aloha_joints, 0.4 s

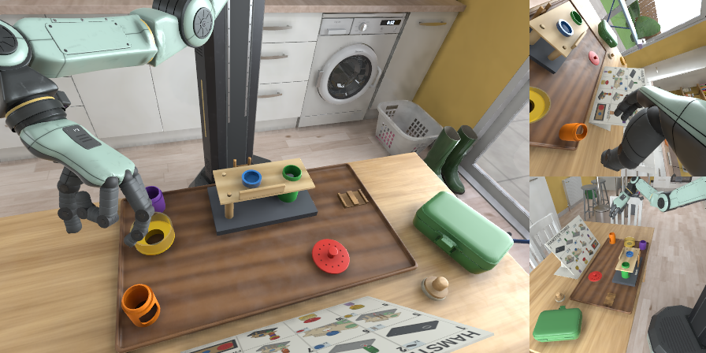R joints 71 53 49 45 -93 -118, 463 -634 260, 34 -35 -87, 72 70 0, 74, tips 20 9 148, 31 102 150, 9 103 150, -13 49 80. Torso joints 680. Base. Camera 788 -625 659, -49 48 -73, 63 77 9
[1.235, 0.933, 0.858, 0.792, -1.628, -2.067, 0.64, 0.020, 0.009, 0.148, 0.031, 0.102, 0.150, 0.009, 0.103, 0.150, -0.013, 0.049, 0.080, 0.680, 0.000, 0.000, 0.000]

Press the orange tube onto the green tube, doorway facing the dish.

[1.238, 0.930, 0.865, 0.796, -1.632, -2.066, 0.64, 0.020, 0.010, 0.148, 0.031, 0.102, 0.150, 0.008, 0.103, 0.150, -0.013, 0.049, 0.080, 0.680, 0.041, 0.000, -0.001]
